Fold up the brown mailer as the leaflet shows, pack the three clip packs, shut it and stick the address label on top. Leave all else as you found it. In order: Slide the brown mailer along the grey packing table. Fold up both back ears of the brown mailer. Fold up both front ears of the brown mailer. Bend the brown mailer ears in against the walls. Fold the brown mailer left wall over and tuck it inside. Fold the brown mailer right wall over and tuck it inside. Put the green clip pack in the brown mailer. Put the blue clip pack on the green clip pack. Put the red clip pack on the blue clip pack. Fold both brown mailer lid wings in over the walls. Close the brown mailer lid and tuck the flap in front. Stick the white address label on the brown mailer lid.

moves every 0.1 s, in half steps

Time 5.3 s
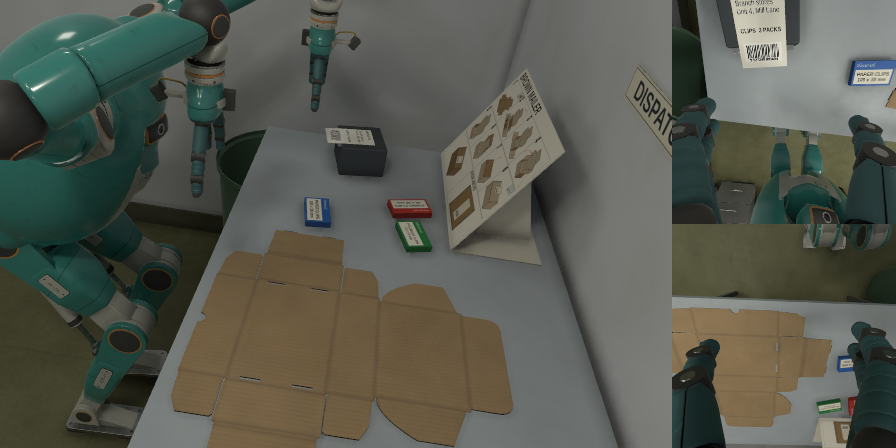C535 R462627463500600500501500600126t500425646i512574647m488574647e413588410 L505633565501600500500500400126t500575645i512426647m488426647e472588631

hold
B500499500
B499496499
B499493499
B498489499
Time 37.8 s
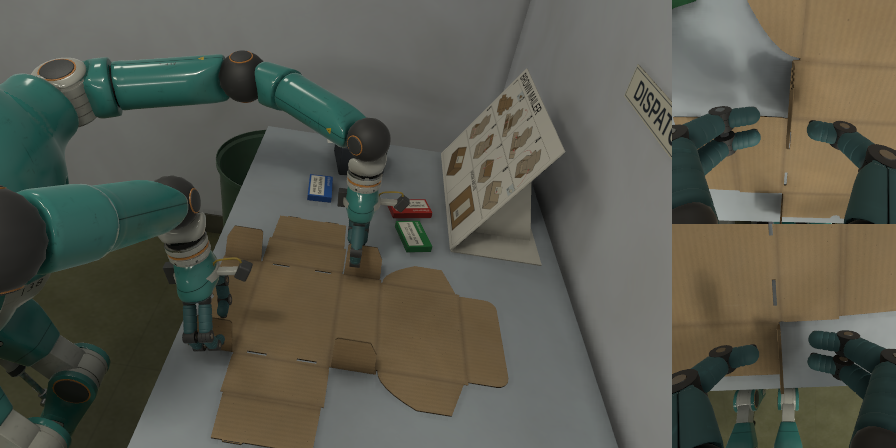C535 R476671413528596497491500400042t500469630i512528631m488528631e438584350 L530670470505600500491500400039t500528630i512472631m488472630e470611518

R507516504t500506500i500495500m500495500 L503516497i500505499m500505500
R503510503i500495500m500495500 L501512499t500498500i500505500m500505500
Ri500495500m500495500 Li500505500m500505500
Rt500502500i500495500m500495500 Lt500498499i500505500m500505500
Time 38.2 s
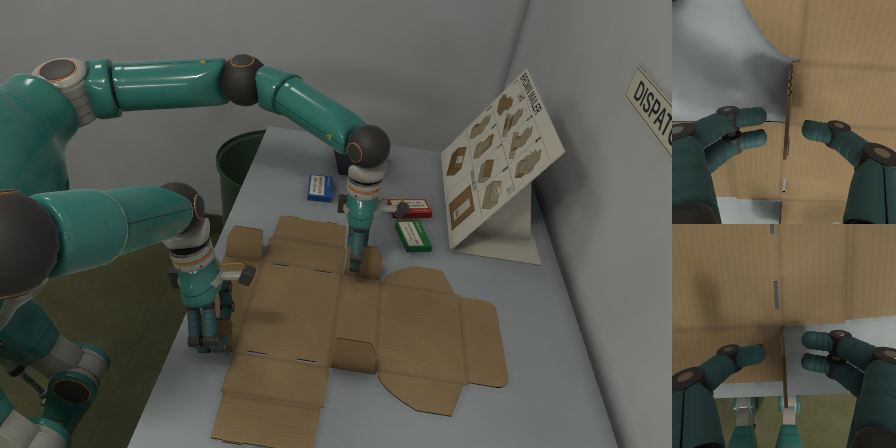C535 R477673413528596497491500400030t500475630i512523631m488522630e439585351 L531673469505600500491500400030t500525630i512478630m488478630e470612517

Rt500503499i500495500m500495500 Lt500497499i500505500m500505500
Rt500503499i500495500m500495500 Lt500497499i500505500m500505500
Rt500504500i500495500m500495500 Lt500496500i500505500m500505500
Rt500504500i500495500m500495500 Lt500496500i500505500m500505500
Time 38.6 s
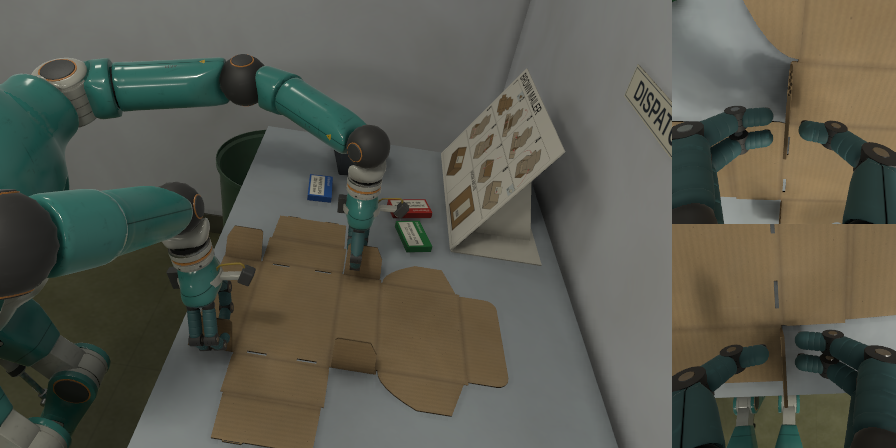C535 R477673413528596497491500400022t500478629i512517631m488517630e439585351 L531673469505600499491500400021t500521629i512483630m488483630e470612517

Rt500504500i500495500m500495500 Lt500496500i500505500m500505500
Rt500504500i500495500m500495500 Lt500496500i500505500m500505500
Rt500504500i500495500m500495500 Lt500496500i500505500m500505500
Rt500504500i500495500m500495500 Lt500496500i500505500m500505500
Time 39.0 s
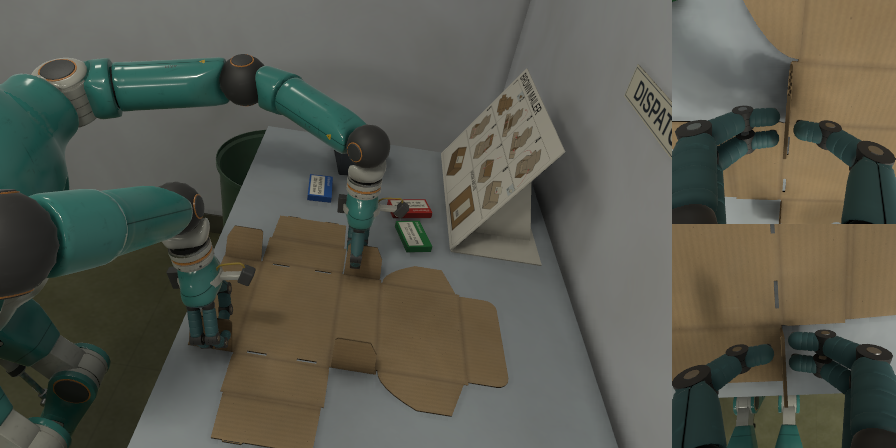C535 R477673413528596498491500400011t500483630i512511631m488511631e439585351 L531672469505600499491500400011t500517629i512489630m488489630e470612517

Rt500505500i500495500m500495500 Lt500496500i500505500m500505500
Rt500505500i500495500m500495500 Lt500496500i500505500m500505500
R500500500499500501500t500505500i500496500m500496500 Lt500495500i500504500m500504500
R503500500500500508500t500505500i500497500 Lt500495500
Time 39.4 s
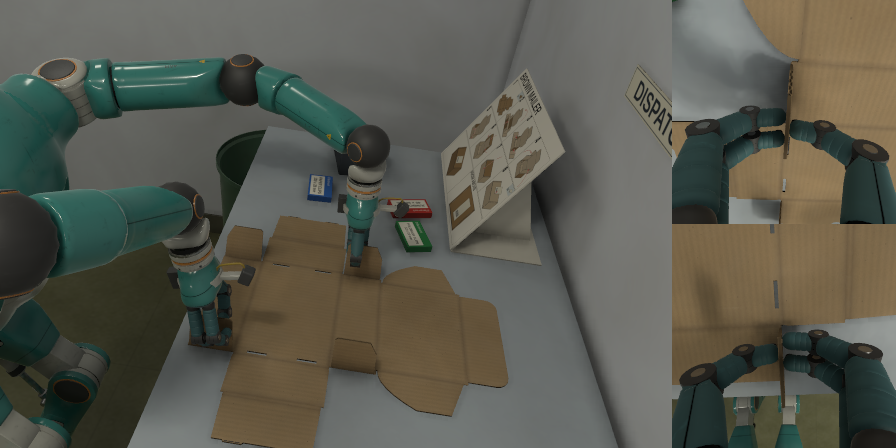C535 R477673413528596497491500400001t500488630i512506631m488506631e439585351 L531672469505600499491500400001t500512630i512494631m488494631e470612517

R508498500502500515500t500502498i500498499m500498499 Lt500498499i500502499m500502499
R514498499503500530500t500507494i500494495m500493495 L499500501500500494500t500493495i500506496m500506496
R520500499503500544500t500512490i500489492m500489492 L496500502498500487500t500488490i500511492m500511492
R526502502506500549500t500513490i500489493m500488491 L493498502498500476500t500487490i500512492m500511492
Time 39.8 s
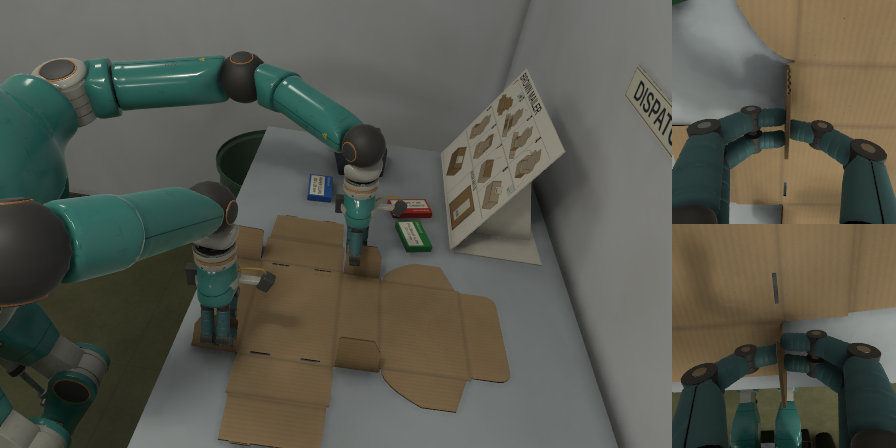C535 R479673413507600498490499400000t500490629i512505629m488505630e442588353 L531672469510599499491500400000t500510629i512495630m488495630e470611520

R530504503506500546500t500513491m500488492e537536534 L487498499497500465500t500486491i500513493m500512494
R531508502504500534500t500513492i500489495m500487492e531532531 L482500499497500459500t500487491
R534514502503500517500e525528526 L479504499496500458500i500513492
R537520499501500501500e515518516 L476508497494502459500m500512493
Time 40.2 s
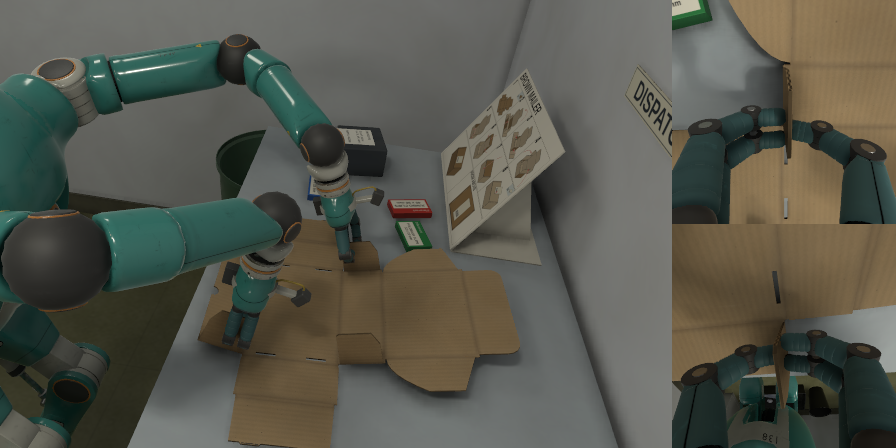C535 R484673413481598502491500400000t500490628i512505629m488506631e448594359 L528671470538592498492501400000t500510629i512495631m488495630e466608533

R538528497500502489500 L472512495494502459500
R535534497498502482500 L470516497496502463500
R532538497498502482500 L469520496496502472500e491502522
R527542498498502482500 L469524496e495504514
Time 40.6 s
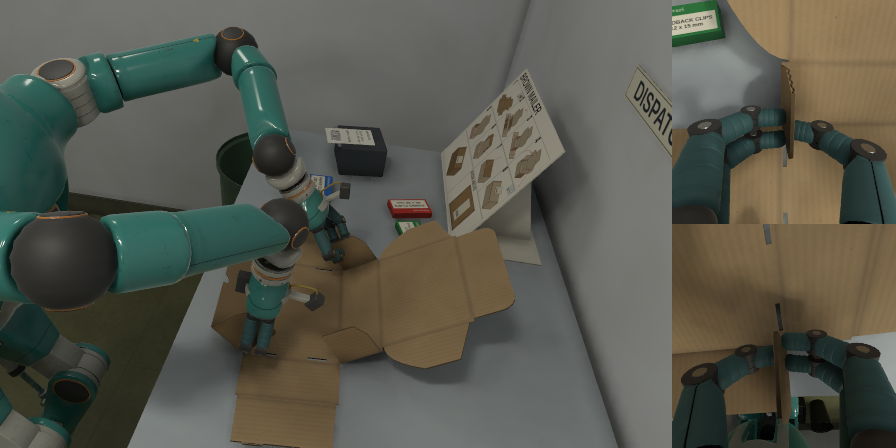C535 R491676413491600501492500400000t500490628i512505630m488507630e449595360 L524671470563578495492500400000t500510629i512494630m488495630e463607540

R523540499498502482500 L469526496500504503500
R516534501498502485500i500488492m500487493 L469530498502504513500
R510524501498502490500 L472532498502502518500
R504516501500502494500 L474532498502502521500
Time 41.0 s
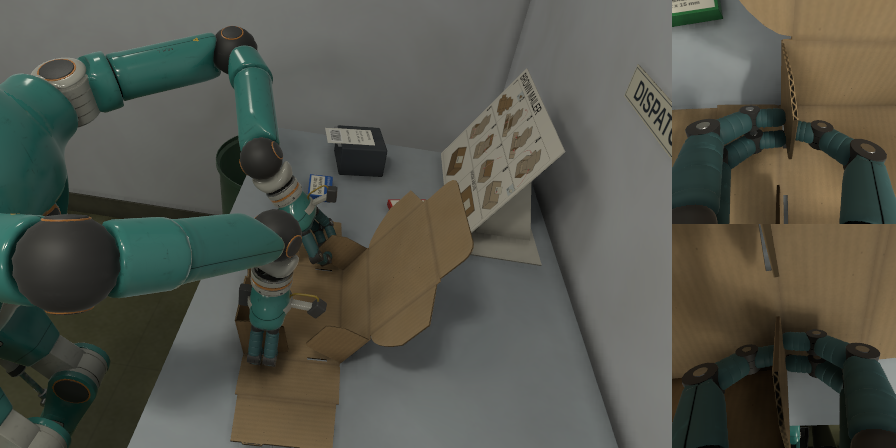C535 R495681412500600500491500400000t500491628i512505631m488507630e449596359 L519674470559580495492500400000t500510629i512494630m488496631e462608542

L477532498504504525500
L479532497504504528500
L483530495502502527500
L486526495502502521500
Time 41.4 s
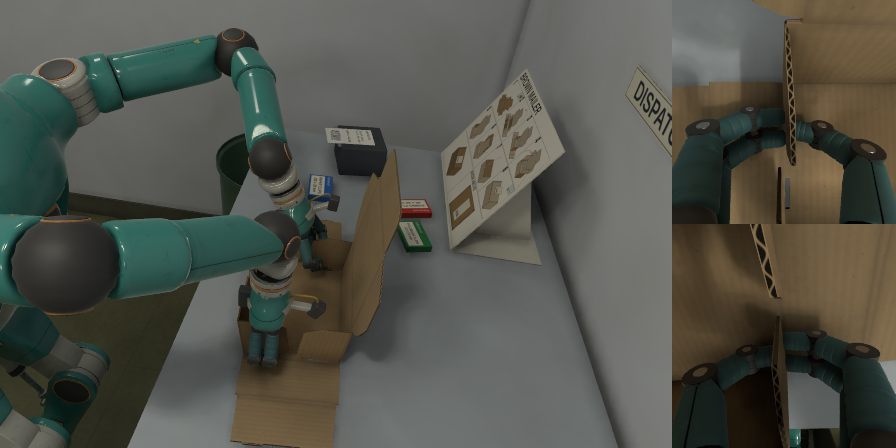C535 R495681412501600500492500400000t500491628i512505631m488507630e449596359 L515679471547588496492500400000t500510629i512494630m488496631e463609540

L490518496501504517500
L494508495502504521500
L500500494504502528500
L505490494504502539500
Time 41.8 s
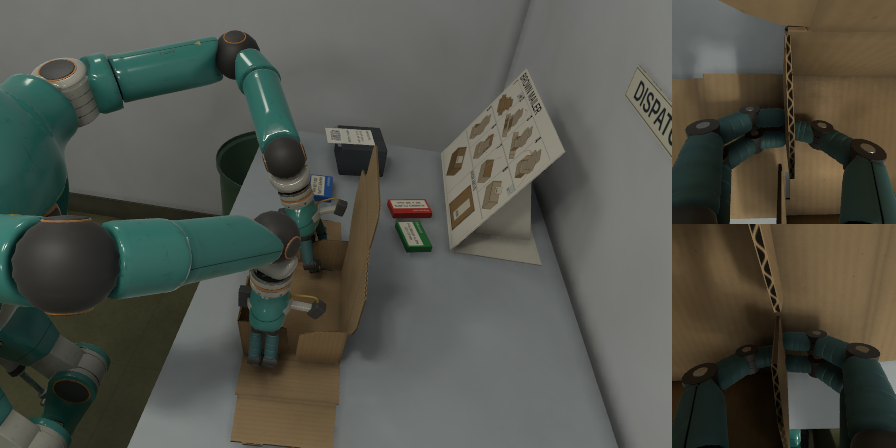C535 R495681412501600500492500400000t500491628i512505631m488507630e449596359 L514680471532595498493500400000t500510629i512494630m488496631e464609538

L511484494505504551500
L515484492505504556500
L517486491504502555500
L514490491503502547500
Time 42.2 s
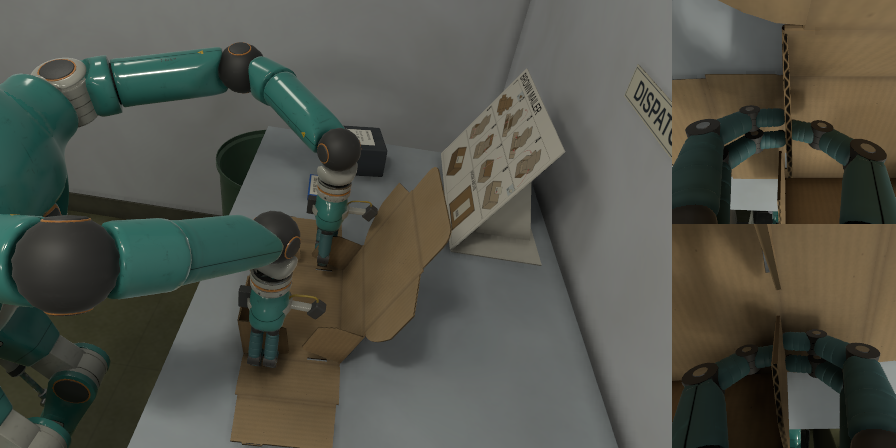C535 R495681412501600500491500400000t500491628i512505631m488507630e449596359 L516676471500600501492501400000t500510629i512494630m488496631e469611525

L510494493501504534500
Ri500487491m500487494 L504500493499504518500
hold
hold
